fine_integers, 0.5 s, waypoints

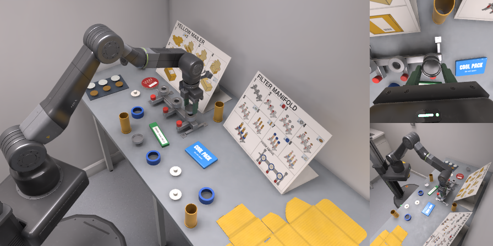R 621 -359 120, 0 0 -100, -50 -87 0, 51. Base. Camera -348 -769 1087, 64 29 -71, 41 -91 0
62147,-35924,11961,-30360,8070,-1,5105,0,0,0

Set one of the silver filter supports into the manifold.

62147,-35924,9561,-30365,8166,-38,4607,1,0,0
